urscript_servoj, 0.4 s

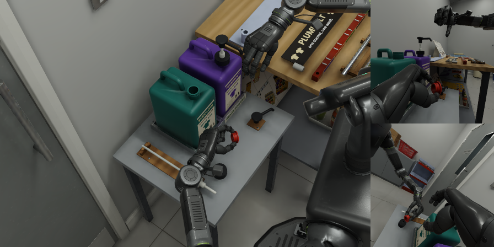R joints 51 100 -39 115 157 -57 -67, 372 -291 363, 10 46 -88, 34 82 46, 50, tips 15 15 124, 24 79 126, 6 79 125, -9 41 66, -22 40 59. L joints 51 15 -63 84 116 -41 -35, 400 -166 160, -46 -67 -58, -44 74 -51, 14, tips 15 -27 124, 15 -67 125, 7 -45 65, -10 -42 57, -22 -41 52. Torso joints 190. Base. Camera 127 541 1397, 29 -47 -83, -91 -41 -8
servoj([0.8845, 1.7402, -0.6774, 2.0108, 2.7421, -0.9905, -1.1781]) # right
rq_move(123) # right
set_thumb([0.015, 0.015, 0.124]) # right
set_index([0.024, 0.079, 0.126]) # right
set_middle([0.006, 0.079, 0.125]) # right
set_ring([-0.009, 0.041, 0.066]) # right
set_little([-0.022, 0.040, 0.059]) # right
servoj([0.8850, 0.2576, -1.1051, 1.4633, 2.0284, -0.7180, -0.6159]) # left
rq_move(218) # left
set_thumb([0.015, -0.027, 0.124]) # left
set_index([0.015, -0.067, 0.125]) # left
set_middle([0.007, -0.045, 0.065]) # left
set_ring([-0.010, -0.042, 0.057]) # left
set_little([-0.022, -0.041, 0.052]) # left
set_torso([0.190])
set_base([0.000, 0.000, 0.0000])

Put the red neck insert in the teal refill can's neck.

set_thumb([0.015, 0.014, 0.124]) # right
set_middle([0.006, 0.080, 0.125]) # right
set_little([-0.021, 0.040, 0.059]) # right
servoj([0.7582, 0.2321, -1.0054, 1.4414, 2.1785, -0.7264, -0.5602]) # left
rq_move(255) # left
set_thumb([0.015, -0.034, 0.123]) # left
set_index([0.016, -0.060, 0.123]) # left
set_ring([-0.011, -0.042, 0.057]) # left
set_little([-0.021, -0.041, 0.052]) # left
set_base([0.000, 0.000, -0.0003])
